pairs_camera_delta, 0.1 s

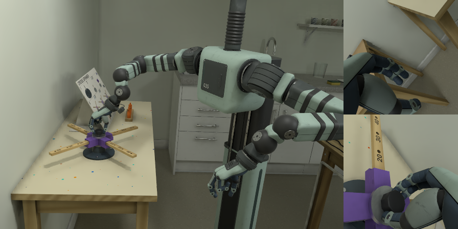R -321 74 1354, -8 95 31, -99 -3 -16, 26, tips 12 19 104, 20 58 105, 5 56 105, -9 36 47. L 154 236 930, -6 95 31, 100 4 5, 34, tips 12 -16 104, 20 -63 106, 5 -63 105, -8 -34 56. Base. Camera 620, 7 -95 -31

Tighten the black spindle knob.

R: position x=-1 y=+0 z=-1 rotation rx=+0.1 ry=-0.1 rz=-0.2 grip=-15 thumb thumb_x=+1 thumb_y=+8 thumb_z=-1 index index_x=-1 index_y=-4 index_z=-1 middle middle_x=+0 middle_y=-1 middle_z=-1 ring ring_x=+0 ring_y=+0 ring_z=+0 | L: position x=+0 y=+0 z=+0 grip=+1 thumb thumb_x=+0 thumb_y=+0 thumb_z=+0 ring ring_x=+0 ring_y=+0 ring_z=-1 | base forward=+0 left=+0 turn_left=+0.0
